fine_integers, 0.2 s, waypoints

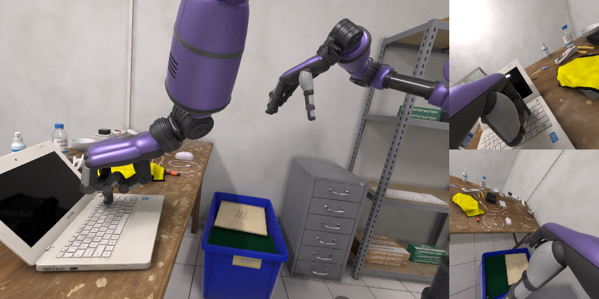R 659 67 333, 0 0 -100, 100 0 0, 168, tips 26 -19 216, 37 182 218, 7 183 219, -22 184 213, -49 181 180. L 778 748 41, 20 12 -97, -55 -80 -21, 0, tips 37 -77 140, 30 -82 217, 10 -77 130, -17 -70 116, -39 -68 104. Camera 172 932 350, 68 -70 -22, -69 -71 13
65911,6729,33293,22200,22213,4,16800,2617,-1851,21619,3687,18234,21832,694,18310,21929,-2193,18380,21281,-4908,18073,18003,77847,74837,4076,-28169,8900,-2232,0,3724,-7713,14036,3044,-8186,21732,1047,-7655,12994,-1744,-7015,11566,-3910,-6796,10439

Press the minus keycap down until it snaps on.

65941,6800,33277,22201,22211,-2,16800,2613,-1849,21619,3689,18233,21832,691,18310,21930,-2195,18379,21282,-4910,18071,18004,77924,74950,3942,-28324,8788,-2284,0,3726,-7758,14039,3014,-8433,21779,1045,-7656,12987,-1723,-6992,11601,-3916,-6819,10462
